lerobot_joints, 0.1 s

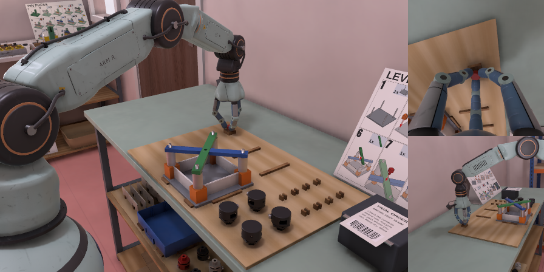R joints -8 60 46 -1 65 69, 655 90 40, 0 0 -100, 49 -87 0, 13, tips 0 -15 147, 12 6 147, -12 7 147. Torso joints 244. Base. Camera -223 -582 517, 67 60 -42, 66 -75 -3
{"j1.pos": -7.6, "j2.pos": 60.1, "j3.pos": 45.9, "j4.pos": -1.5, "j5.pos": 64.6, "j6.pos": 69.0, "grip.pos": 9, "thumb_x.pos": 0.0, "thumb_y.pos": -15.3, "thumb_z.pos": 146.6, "index_x.pos": 12.0, "index_y.pos": 6.4, "index_z.pos": 147.1, "middle_x.pos": -12.5, "middle_y.pos": 6.8, "middle_z.pos": 147.2, "t1.pos": 244.2, "forward.pos": 0.0, "left.pos": 0.0, "turn_left.pos": 0.0}

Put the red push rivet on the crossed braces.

{"j1.pos": -7.4, "j2.pos": 56.4, "j3.pos": 50.0, "j4.pos": -1.4, "j5.pos": 64.2, "j6.pos": 68.8, "grip.pos": 0, "thumb_x.pos": 0.0, "thumb_y.pos": -8.6, "thumb_z.pos": 143.1, "index_x.pos": 1.3, "index_y.pos": 1.0, "index_z.pos": 141.2, "middle_x.pos": -1.9, "middle_y.pos": 1.3, "middle_z.pos": 141.2, "t1.pos": 244.3, "forward.pos": 0.0, "left.pos": 0.0, "turn_left.pos": 0.0}
